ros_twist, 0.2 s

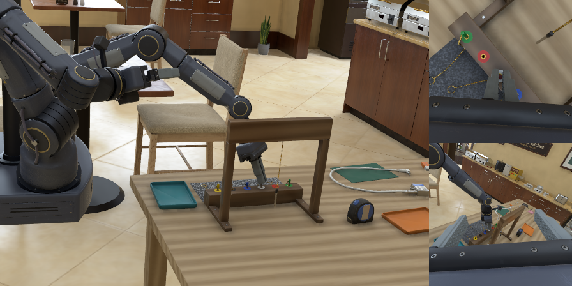R 293 -290 431, 80 60 -7, 56 -70 43, 110. L 670 -61 72, 32 -28 -90, -65 -76 0, 6. Camera 46 -1637 789, 27 90 -34, 96 -25 9

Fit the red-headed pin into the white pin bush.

right_twist: {linear: {x: 0.000, y: 0.000, z: 0.000}, angular: {x: 0.00, y: 0.00, z: 0.00}}
right_gripper: {position: 0.110}
left_twist: {linear: {x: 0.000, y: 0.000, z: -0.014}, angular: {x: 0.00, y: 0.00, z: 0.00}}
left_gripper: {position: 0.000}
